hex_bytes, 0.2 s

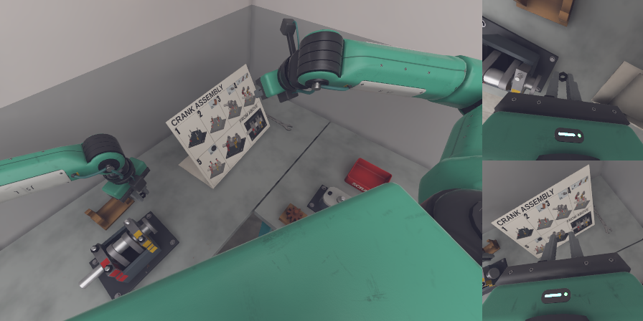R 62 326 469, -36 71 60, 86 0 52, 25. L -308 559 273, -1 100 1, 39 -1 92, 16. Base. Head -22 54. Camera 681, 0 81 59, 100 0 0

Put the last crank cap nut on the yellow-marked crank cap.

800800800800800800C587C35EE6CA8007FD4C7FFF800800800800800
